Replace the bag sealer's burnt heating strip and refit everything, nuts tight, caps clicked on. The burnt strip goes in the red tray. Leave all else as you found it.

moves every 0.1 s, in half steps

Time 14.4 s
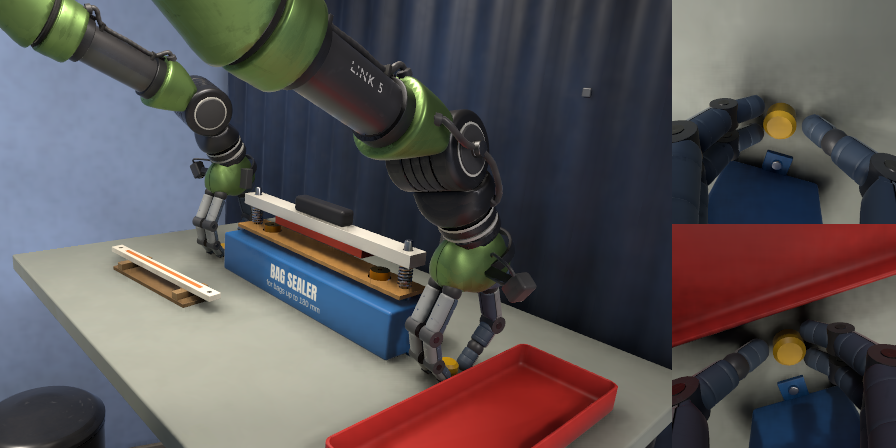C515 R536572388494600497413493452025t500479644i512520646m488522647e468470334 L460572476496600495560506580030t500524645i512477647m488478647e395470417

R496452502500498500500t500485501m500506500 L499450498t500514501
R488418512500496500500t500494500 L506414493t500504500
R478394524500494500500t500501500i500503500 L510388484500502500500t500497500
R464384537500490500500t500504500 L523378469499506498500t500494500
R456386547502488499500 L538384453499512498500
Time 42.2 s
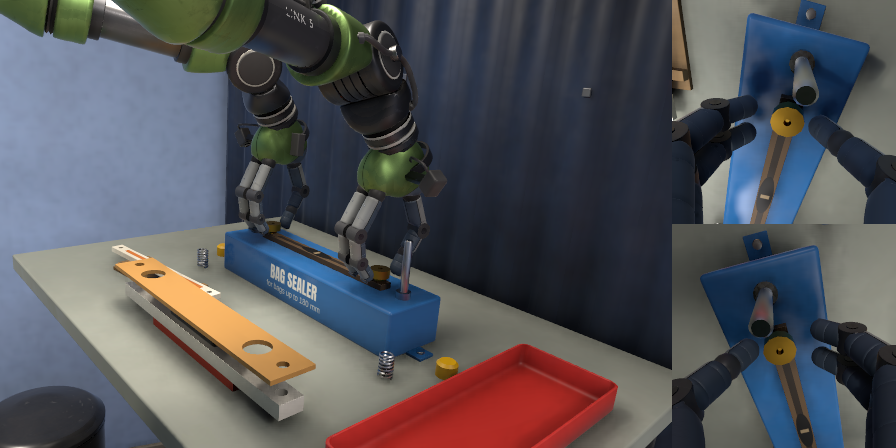C515 R518554410494600496416493445038t500472646i512528647m488528647e458473334 L482554452495600494565507575038t500527645i512473646m488472647e398471407

R467498471 L474498464
R467496514 L462498505
R466498540 L457498531
R465498552 L452502543
R484498559 L465504552t500495499
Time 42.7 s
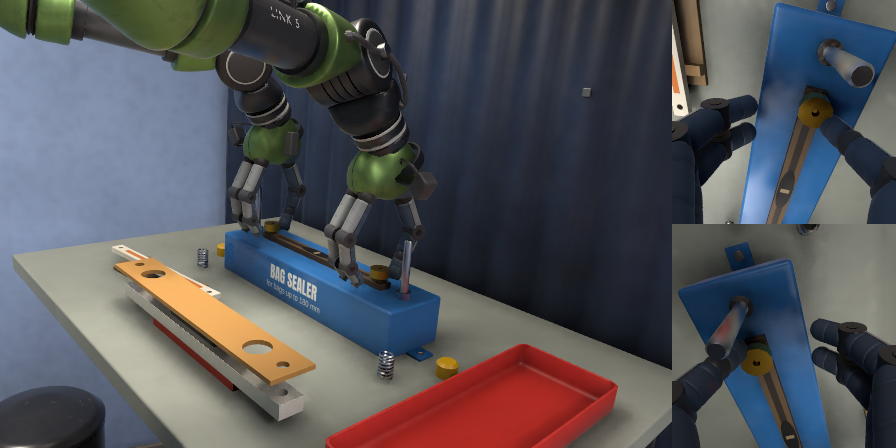C515 R514554409495600496416494447048t500462646i512528647m488528647e456473332 L478553450496600495566506574048t500537647i512473646m488472647e392473405

R509500547t500510499 L492504548t500490498
R537496504t500510499 L532498516t500490498
R547498460t500503500 L557496475t500497499
R521500433t500499500 L539498442t500501500
R485500436t500498500 L504498434t500502501
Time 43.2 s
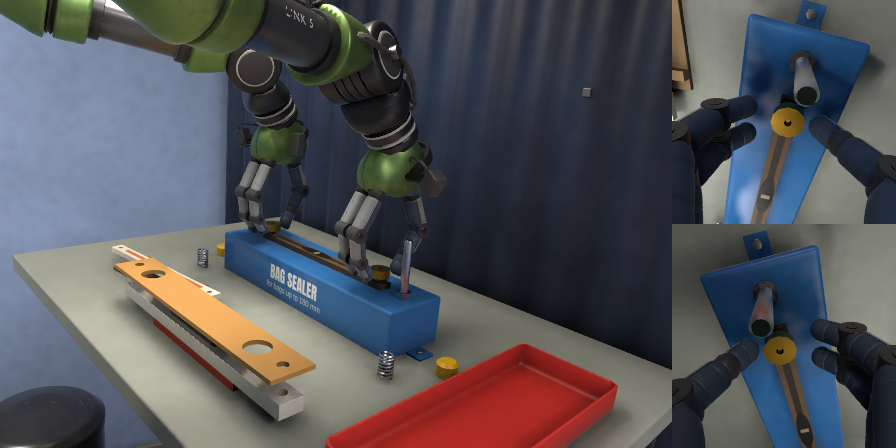C515 R518554410494600496416493445038t500472645i512528647m488528647e458473334 L482554452495600494565507575038t500528645i512473646m488472647e397471407

R467498471 L474498464
R467496514 L462498505
R466498540 L457498531
R465498552 L452502543
R483500557 L465504552t500495499
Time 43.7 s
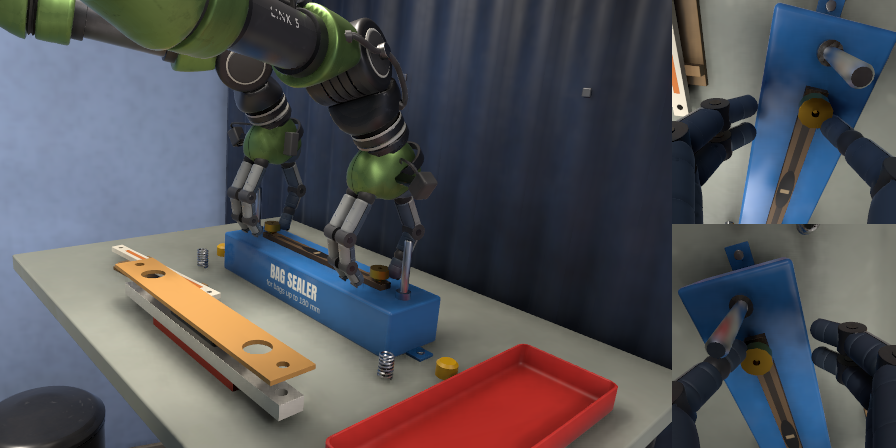C515 R514554409495600496416494447048t500462646i512528647m488528647e456473332 L478553450496600495566506574048t500538647i512473646m488472647e392473405

R508500545t500511499 L492504548t500489498
R537496504t500510499 L534498515t500490498
R548496462t500503500 L557496475t500497499
R522500434t500499500 L539496442t500501500
R487500435 L504498434t500502501
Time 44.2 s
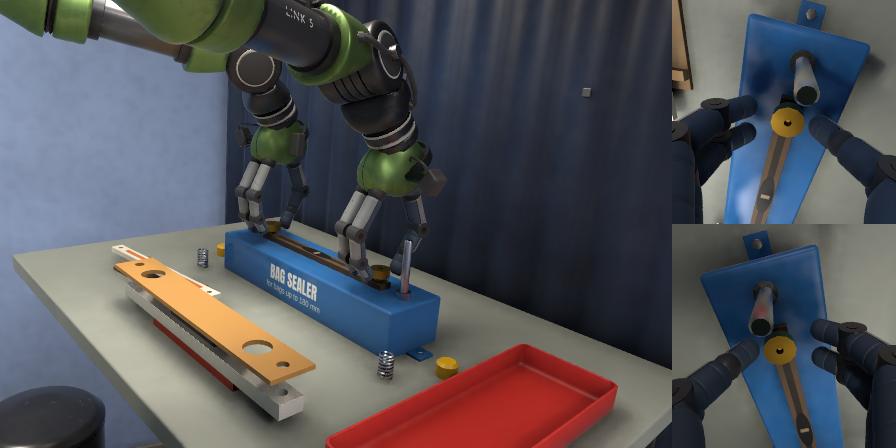C515 R518554410494600496416493446038t500473645i512528647m488528647e458473334 L482554452495600494565507575038t500527645i512473646m488472647e397471407

R467498471 L474498464
R466496512 L462498505
R466498540 L456498529
R465500552 L452502543
R484498559 L465504552t500495499
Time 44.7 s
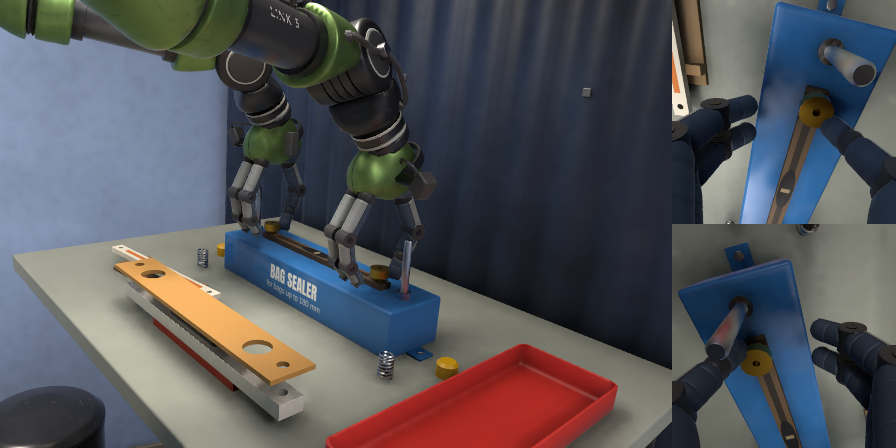C515 R514554407495600496416494447047t500464646i512528647m488528647e456473332 L479553449496600495566506574047t500536647i512473646m488472647e392473405

R509498547t500510499 L493504550t500489498
R537496504t500510499 L533498518t500490498
R547498460t500503500 L557496475t500497499
R520500433t500499500 L539496442t500501500
R485500436t500498500 L503498432t500502501
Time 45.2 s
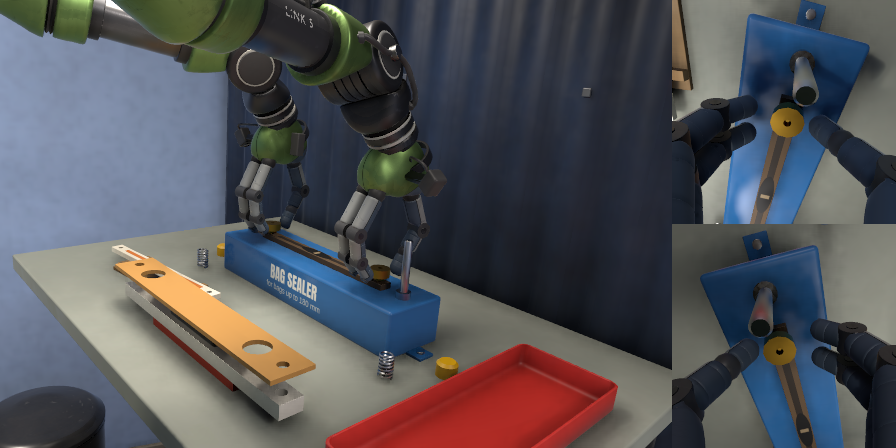C515 R517554410494600496416493446038t500472646i512528647m488528647e458473334 L482554452495600494565507575038t500527645i512473646m488472647e398471407

R468498473 L474498464
R467498514 L462498505
R466498540 L457498531
R465498552 L452502543
R483498557 L465504552t500495499
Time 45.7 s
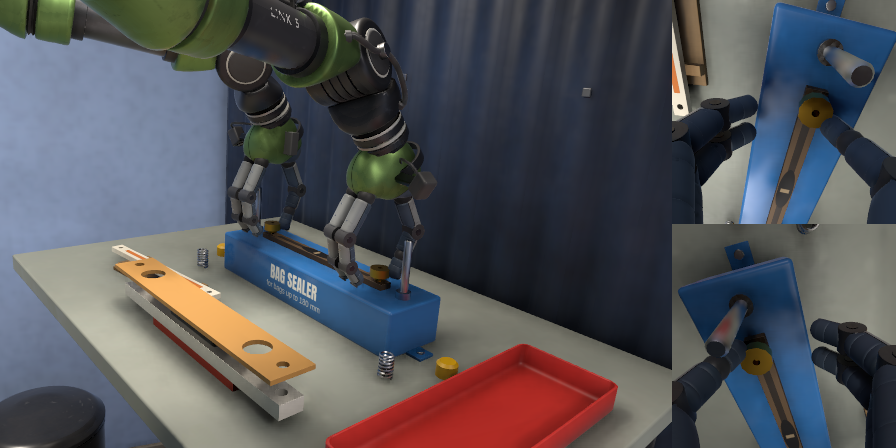C515 R514554409495600497416494447049t500462646i512528647m488528647e456473332 L478553450496600495566506574048t500537647i512473646m488472647e392473405

R508500545t500511499 L494504547t500490498
R539496504t500509499 L535498517t500491498
R550498461t500502500 L558496477t500498500
R528500438t500499500 L542498447
R495500443 L509498443t500502501
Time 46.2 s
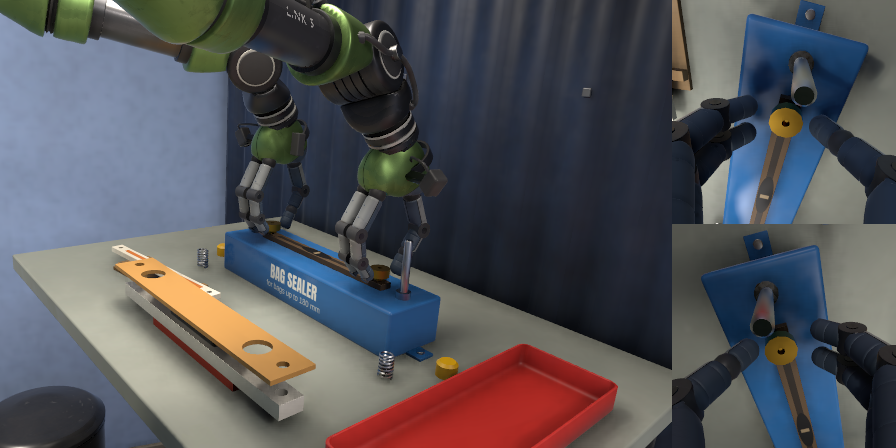C515 R517554411494600496416493446038t500473645i512528647m488528647e458472334 L481554454496600494565507575038t500528645i512473646m488472647e398471408

R471498476 L477498469t500501500
R461496512 L459498502
R456496534 L450498521
R456498543 L446502530
R479502543t500507499 L466506536t500494499
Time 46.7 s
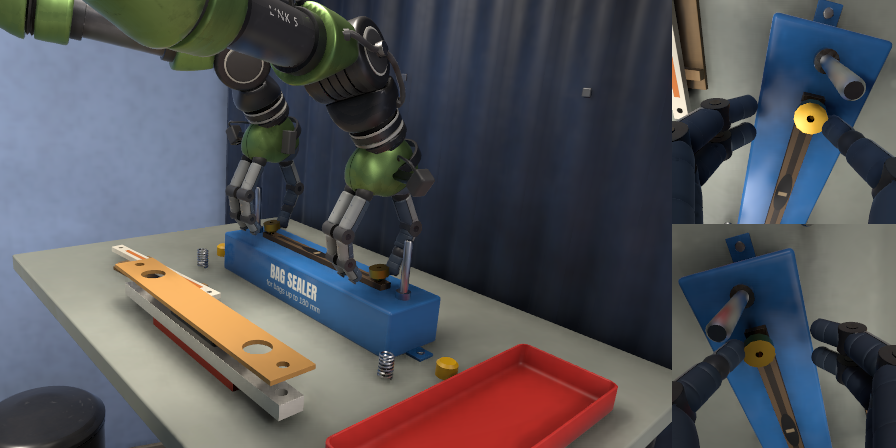C515 R513554410495600497416494446048t500463646i512528647m488528647e456473332 L477553451496600495566506575048t500537646i512473646m488472647e391473405

R507502534t500511499 L497504537t500490499
R530498512t500508499 L530498517t500491499
R535498495t500502500 L544496495t500497500
R524500486t500499500 L536498483t500501500
hold
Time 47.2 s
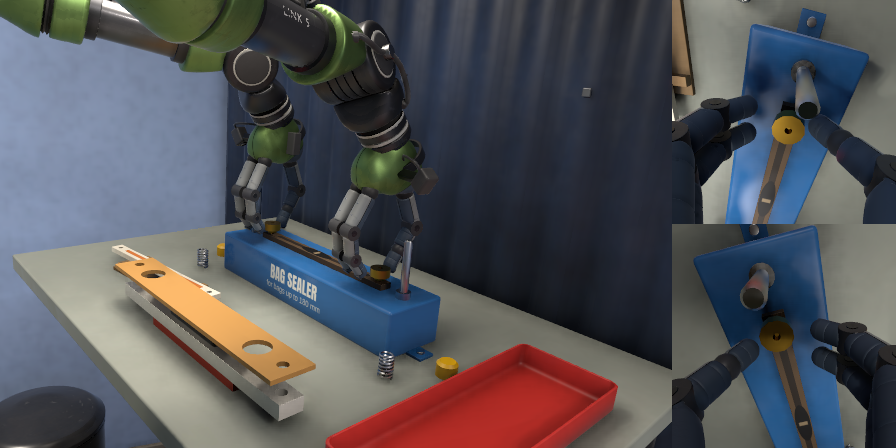C515 R516554413494600496416493446038t500473645i512528647m488528647e459472337 L480554454495600495565507575038t500527645i512473646m488472647e397472408

hold
Rt500499500
hold
R497498499
hold
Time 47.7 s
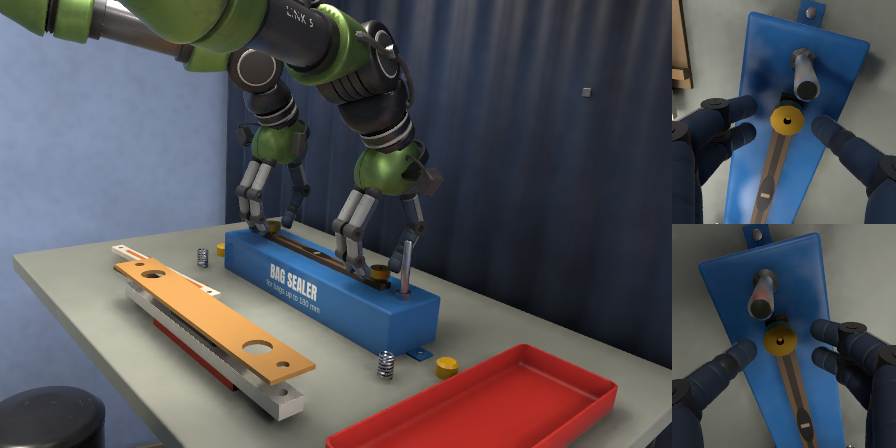C515 R516554413494600496416493445040t500471645i512528647m488528647e459472336 L481554454495600495565507575040t500529645i512473646m488472647e397471408

R501500497
hold
hold
R499498498
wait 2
R510498484
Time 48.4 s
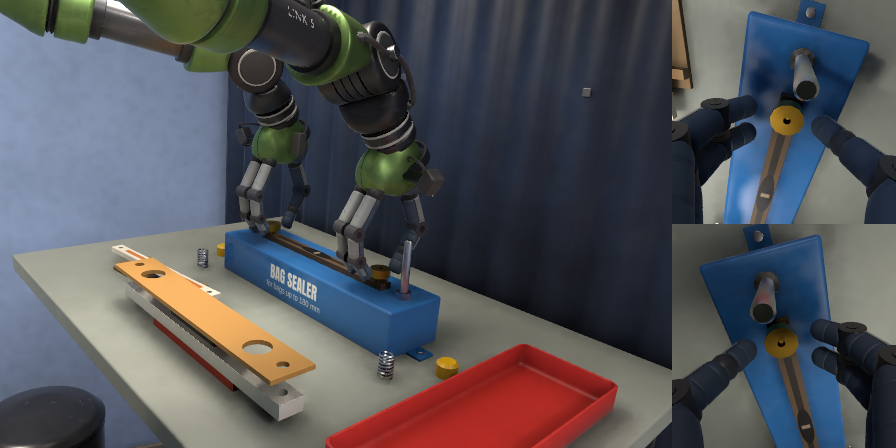C515 R517554413494600496416493446040t500471645i512528647m488528647e459472336 L481554454495600495565507575040t500529645i512473646m488472647e397471408

R516498468
R499498452
R474498450
R465500477
R468500513 L497498499
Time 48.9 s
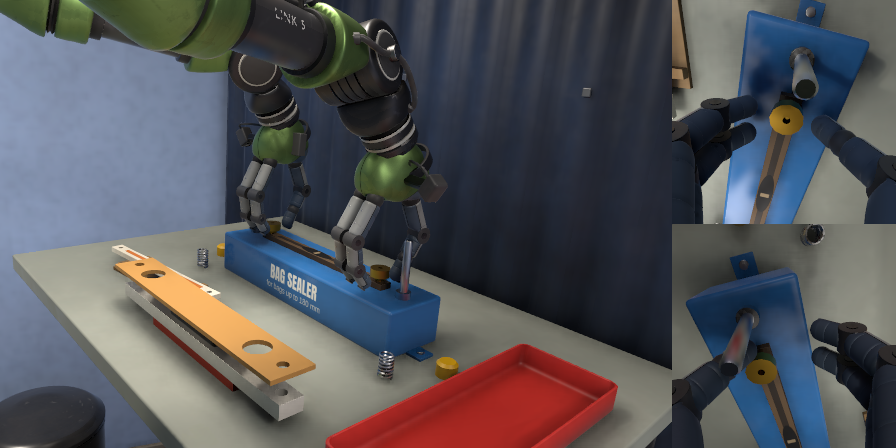C515 R515554405494600496416493446040t500471645i512528647m488528647e455474329 L481554454495600495565507575040t500529645i512473646m488472647e397471408

R471498536
R467500547
R485502552t500507499
R513502541t500511499
R541498503t500509499
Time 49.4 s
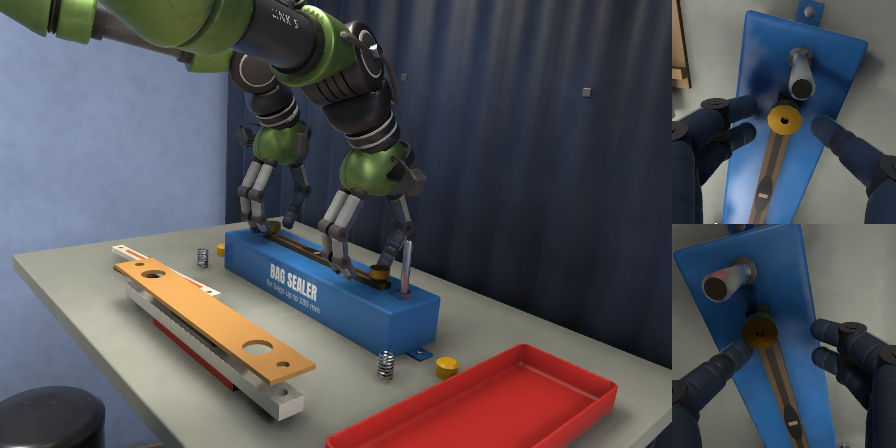C515 R512554413494600496416493446043t500468646i512528647m488528647e458472336 L481554454495600495565507575040t500529645i512473646m488472647e397471408

R548496462t500503500
R518498436t500499500
R484498437
R467500472
R468498513
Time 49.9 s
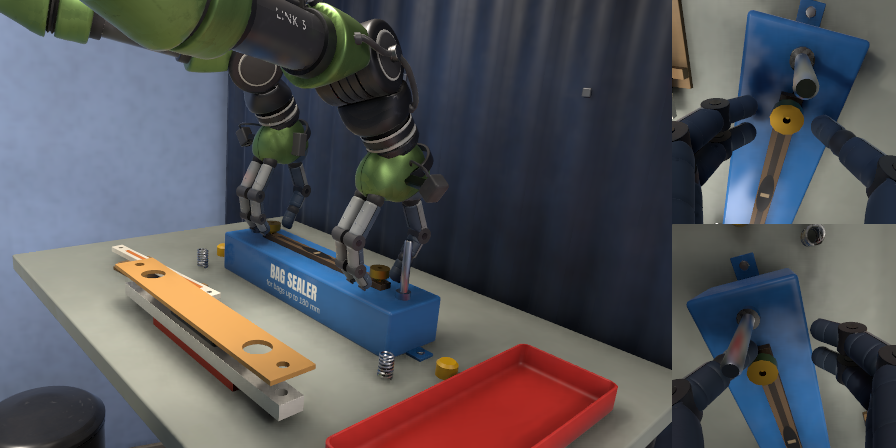C515 R516554405494600496416493446039t500471645i512528647m488528647e455474329 L481554454495600495565507575040t500529645i512473646m488472647e397471408

R468498540
R466500549
R484502550
R513502538t500510499
R543498502t500508499
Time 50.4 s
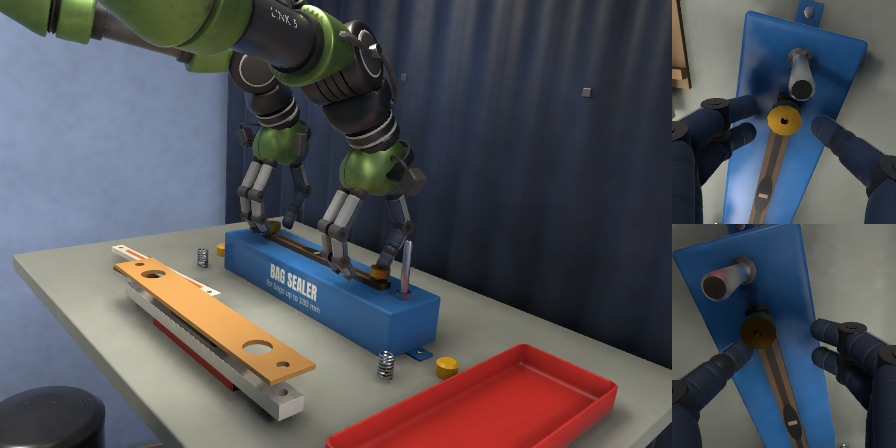C515 R513554414494600496416493446041t500470646i512528647m488528647e458472336 L481554454495600495565507575040t500529645i512473646m488472647e397471408

R551498463t500502500
R523498441t500499500
R490498445
R469498477
R463498511
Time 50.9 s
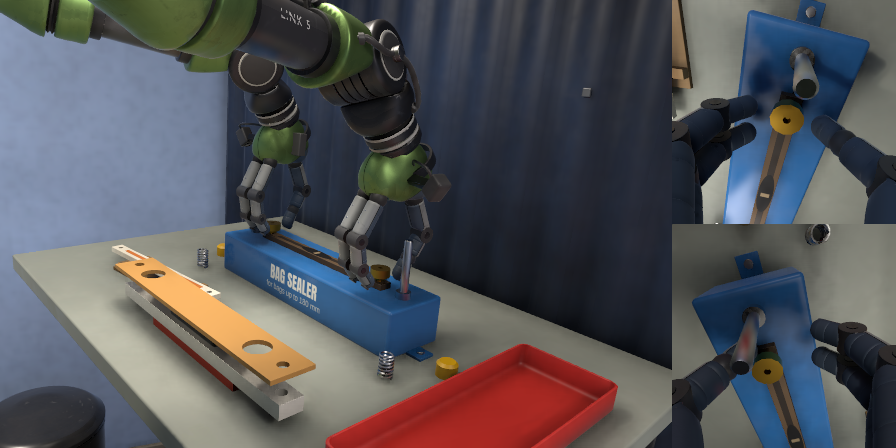C515 R517554406494600496416493446039t500471645i512528647m488528647e456474330 L481554454495600495565507575040t500529645i512473646m488472647e397471408

R460498532
R460500541
R479502541t500507499
R511502532t500511499
R531500514t500509499
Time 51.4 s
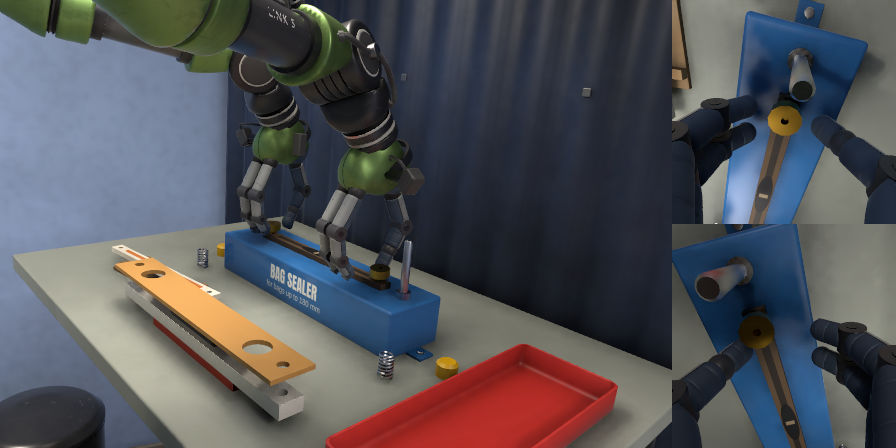C515 R512554414494600496416493446041t500470645i512528647m488528647e457473335 L481554454495600495565507575040t500529645i512473646m488472647e397471408

R533498495t500503500
R520500486t500499500
R509498491
R503498496t500498500
hold
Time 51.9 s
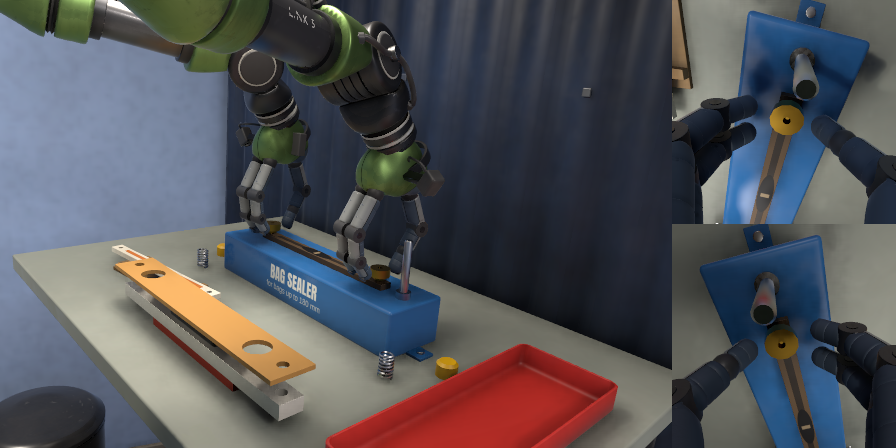C515 R517554413494600496416493445039t500472645i512528647m488528647e459472336 L481554454495600495565507575040t500529645i512473646m488472647e397471408

hold
R503500496501500497500t500504500i500496500m500495500 L497502504502500499500t500496500i500503500m500505499
R507502497503500496500t500512500i500488500m500488500 L497504508503500496500t500488500i500511500m500513499
R507504497i500488500m500488500
R504502498502498499500t500501500i500498500m500498500 Li500507500m500507500
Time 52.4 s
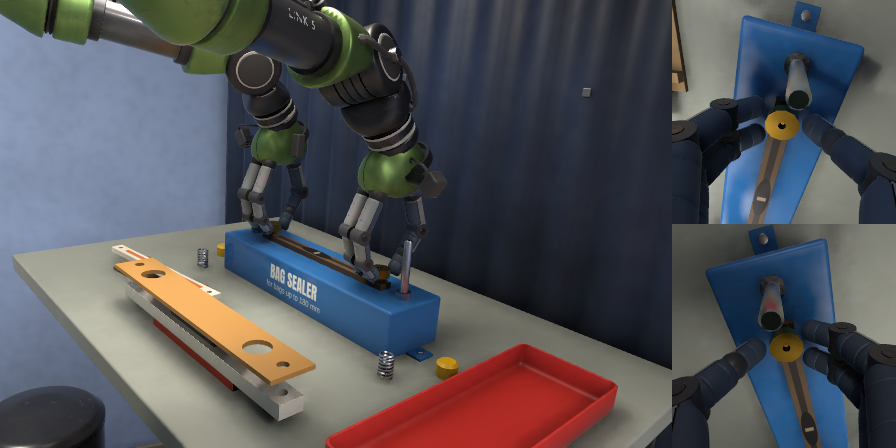C515 R518555413496600497416495445022t500480645i512519647m488519647e459472336 L481555455497600496565506575022t500520645i512480646m488481646e397471408

Rt500505498i500495498m500495498 L498498501502498499500t500497499m500503499
R499498498t500510496i500492497m500491497 Lt500493497i500505498m500506498
R499498498500498500500t500514495i500489496m500488496 Lt500488495i500508497m500510496
Ri500491497m500490497 L499498498500498500500t500489496
R499496498 L499496498t500492497i500506498m500509497
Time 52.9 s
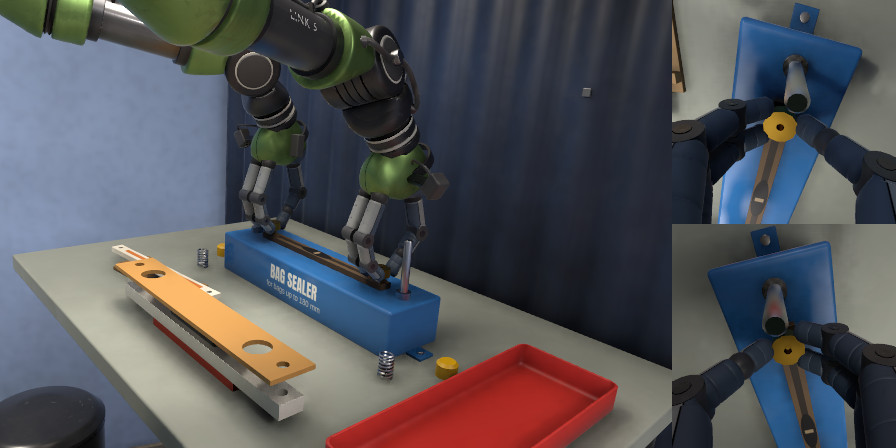C515 R518555413495600497417495444014t500484644i512516646m488516646e459472336 L481555455497600496565505576016t500516644i512484645m488483646e397472408

R499492498t500509497 L499494498t500494498i500504499m500508498
R499488498 L499490498
R499488498 L499488498
R497490499
hold
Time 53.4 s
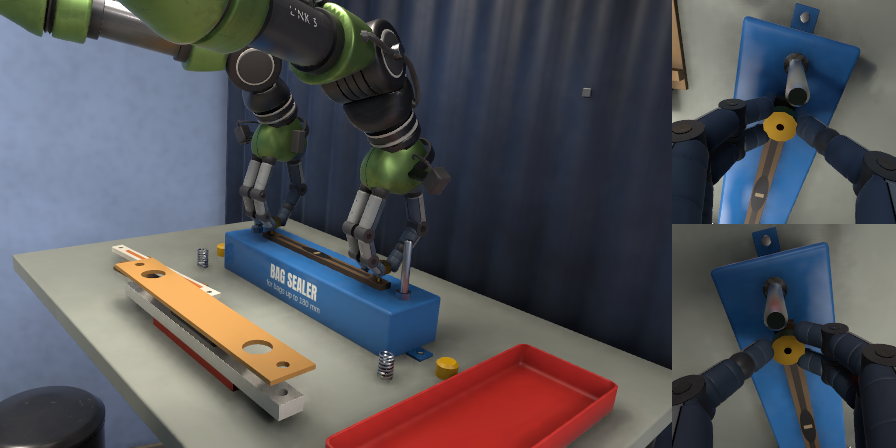C515 R518553412496600497417495444014t500485644i512515646m488516646e459472335 L481553455497600496564505577016t500516644i512484646m488483646e397472408

hold
hold
hold
hold
R499482498t500512496i500490497m500489496 L496470497500496500500t500493498i500505499m500509497
R496466495500502500500t500512495 L494444496500490500500t500492497i500506498m500510496
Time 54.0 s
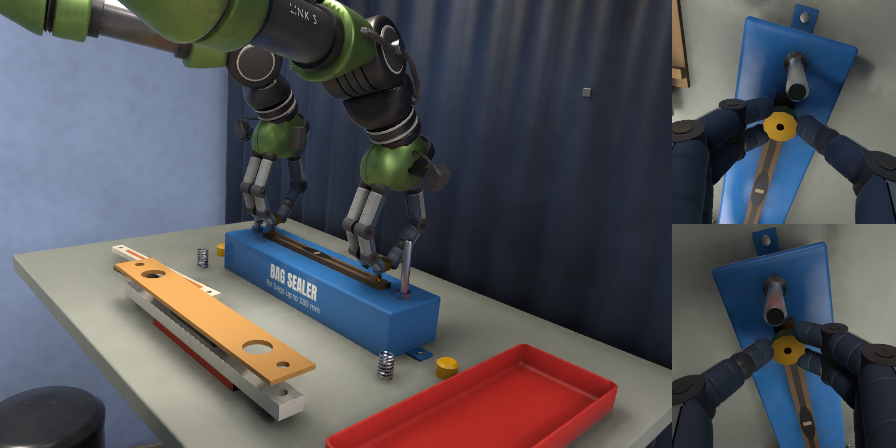C515 R518552413495600497417495444014t500485644i512515646m488516646e459472335 L481552455497600496564505577016t500517644i512484646m488483646e396472407

R486452484500510500500m500488496 L487432486500472500500
R473456471500520500500 L479442479500452500500t500491497
R458480453500534500500 L470470470500434500500
R448512441499546498500 L469500466500424500500t500490496i500507498m500511496
R443542436499550498500 L467528463501418502500t500488496i500508498m500512496
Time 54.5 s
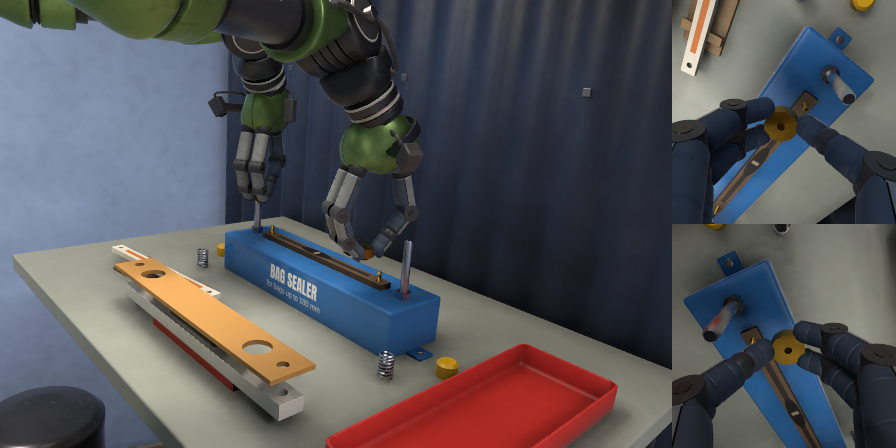C515 R511547404495600498407495464013t500485644i512515646m488516646e453475328 L476543450499600495526505596015t500517644i512485646m488484646e392473404

R444562438500550500500 L465548463501416502500t500491497i500505498m500510497
R449574444500546500500 L466564465501416502500
R454582449500540500500 L466578465500416500500i500506498
R462584458498532501500 L469594466502418499500i500505498
R471578472500524500500 L471604467502426499500i500506498
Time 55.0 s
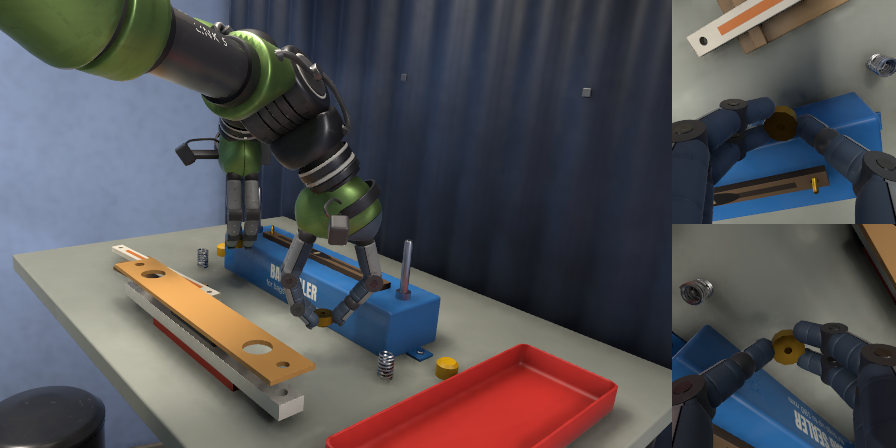C515 R501564393495600500400495494013t500485644i512515646m488516646e448476321 L469560442502600495465505593015t500517644i512485646m488483646e396472403

R483562484500514500500 L478592477500448500500t500489496i500507498m500512496
R491544491t500509497i500492497m500491497 L488570488500470500500t500491497i500506498m500509497
R496526497t500503499i500497499m500497499 L494542496t500497499i500502499m500503499
Rt500499500i500501500m500501500 L496520497t500501500i500499500m500499500
R497504499t500498500i500502500m500502500 L496506497t500502500i500498500m500498500
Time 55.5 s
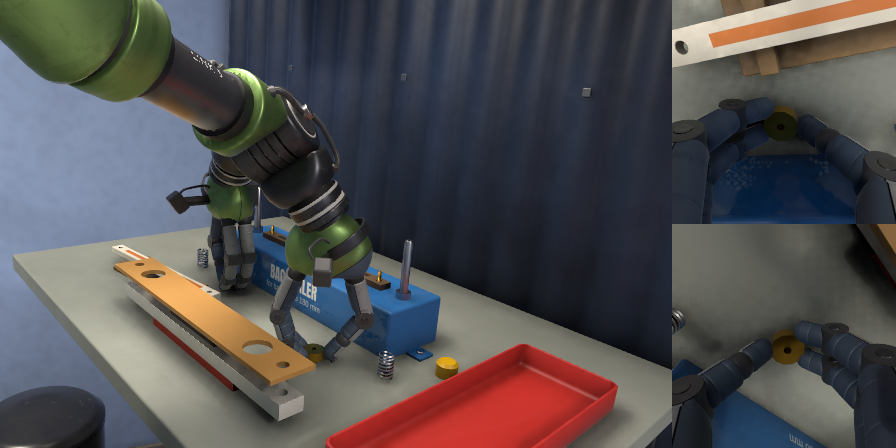C515 R500572392495600500400495498016t500483644i512516646m488517646e449476324 L467572440503600496448505585018t500518645i512484646m488482647e405469405

Rt500497500i500503500m500503500 L499500498t500503500i500497500m500497500
Rt500496500i500504500m500504500 Lt500504500i500496500m500496500
Rt500494500i500506500m500506500 Lt500504500
Rt500495501m500504500 Lt500505500
R500496500t500495501 L498496501t500506501i500497500m500497500
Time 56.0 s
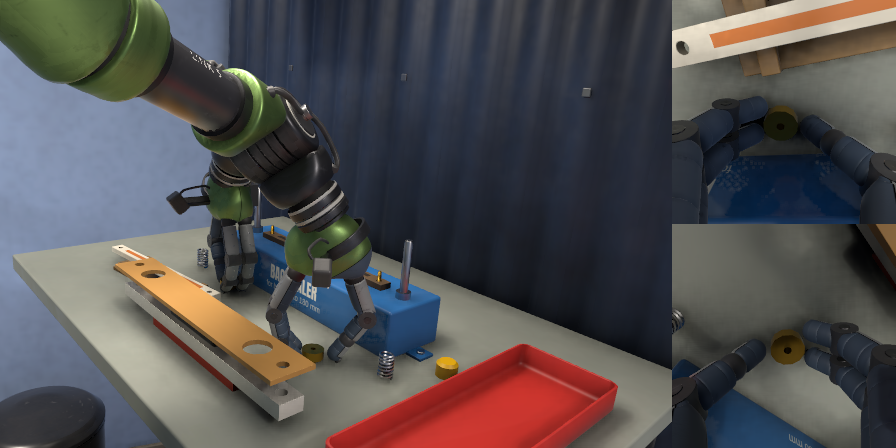C515 R500572392495600500400495498027t500478644i512522646m488522647e449475324 L467572440503600496448505585025t500521644i512480646m488478647e405469406

R500484500t500496501m500501500 L497478499500502500500t500507501i500496500
R499466503500498500500t500496501 L493460499500508500500t500506501
R497444517500492500500t500499501 L482452500500526500500t500502501i500497501
R497428532500484500500t500501500 L466456498500546500500t500499501m500499500
R497424555500472500500 L455466499500562500500
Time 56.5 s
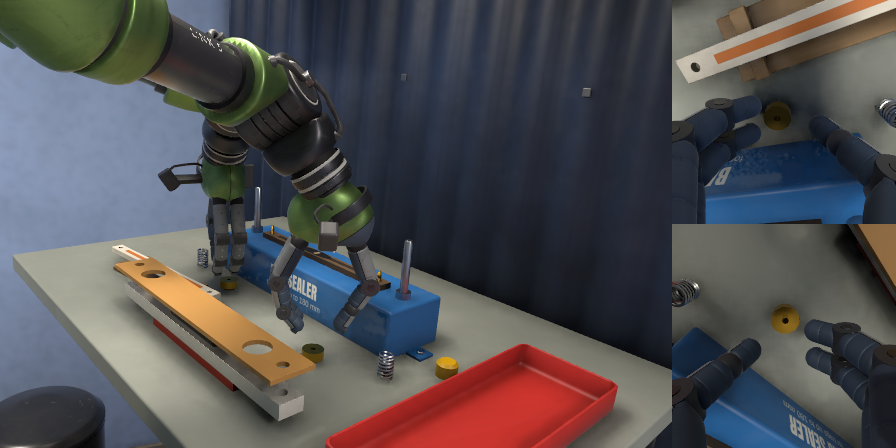C515 R500564394495600500400495494032t500474646i512523646m488523647e448476322 L465565440502600496460505592035t500527646i512475647m488476647e396472403

R497432572500464500500 L452476501500572500500t500499500
R497444588500458500500 L450484502502576499500
R500454593500456500500 L450488502502578499500
R500462599502452499500 L449490500502578499500
R499470600502452499500 L449492500502578499500
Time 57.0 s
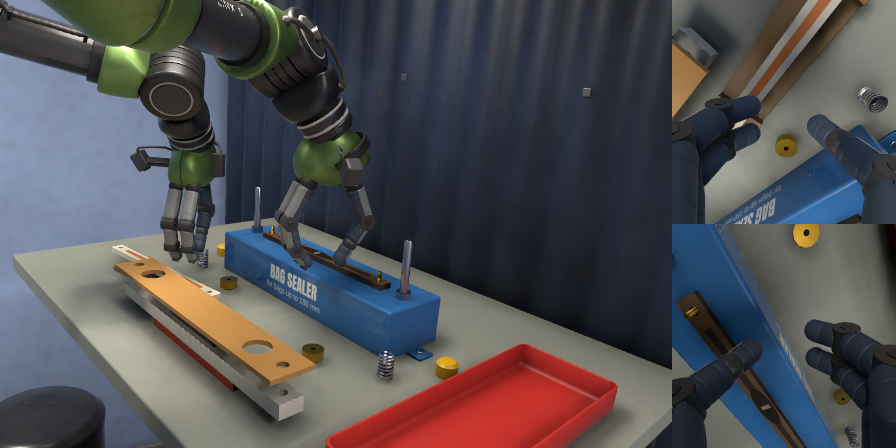C515 R499552415496600498408495460031t500475645i512523646m488523647e451474331 L453562440499600495521505598034t500526646i512475647m488475647e375476397

R499480600502452499500 L448494498502576499500
R498486594502454499500 L449496500502574499500
R498496576502462499500 L458500500502564499500
R499504554502472499500 L468502502502550499500
R499506527 L482502500500530500500
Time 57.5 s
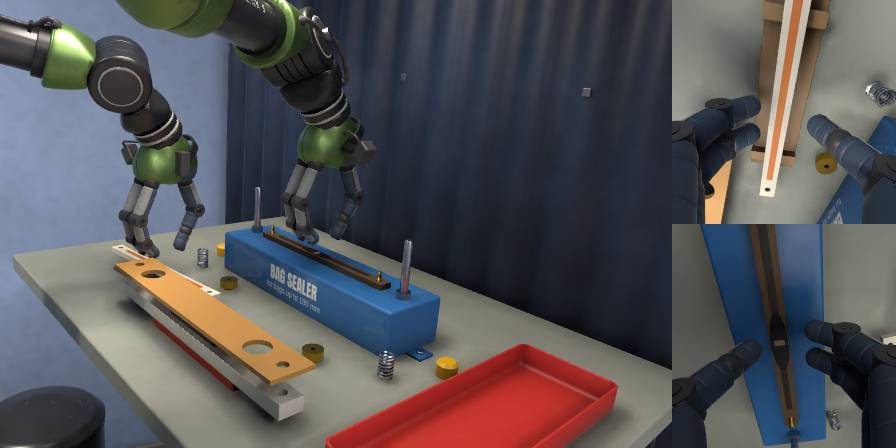C515 R499551432497600497424496435031t500475645i512523646m488523647e456469345 L444561440497600497564504577034t500526646i512475647m488475647e362476391

L490500498500514500500
R500500500
hold
hold
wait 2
L499500498
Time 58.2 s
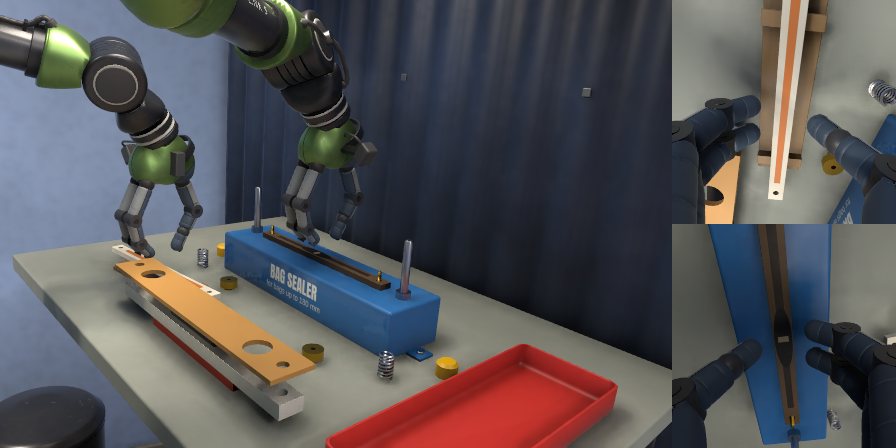C515 R499551433497600497424496435031t500475645i512523646m488523647e457469346 L443561440497600497567504574034t500526646i512475647m488475647e361476390

hold
L500500496
hold
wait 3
Rt500493503i500507503m500507503
Rt500477505i500524505m500524504
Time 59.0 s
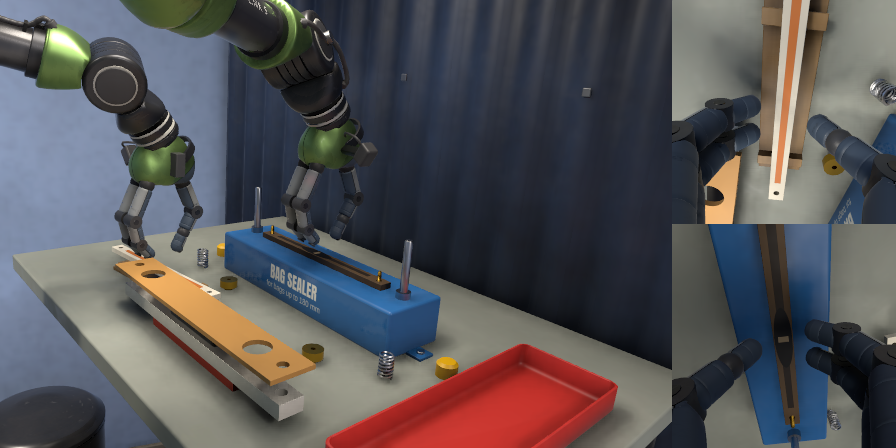C515 R499551433497600497424496435034t500474646i512525647m488525647e457469346 L443562440497600497567504574034t500526646i512475647m488475647e361476390

Rt500463503i500538503m500535503
Rt500462498i500538498m500542497
Rt500470495i500530495
Rm500517496
Ri500508498
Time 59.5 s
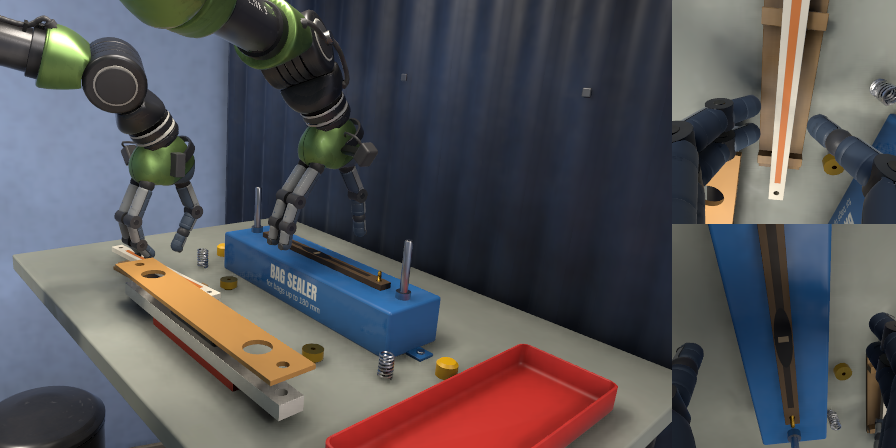C515 R499551433497600497424496435126t500427646i512572647m488572647e457469346 L443562440497600497567504574034t500526646i512475647m488475647e361476390

hold
Rt500504500i500496500m500496500 L499500498
R497504499t500512500i500488500m500488500 L499508498
R496508497t500512500i500488500 L499518498
R498512496t500511499i500490499m500490499 L499528498
R499512498t500511500i500489500m500490500 L499532498
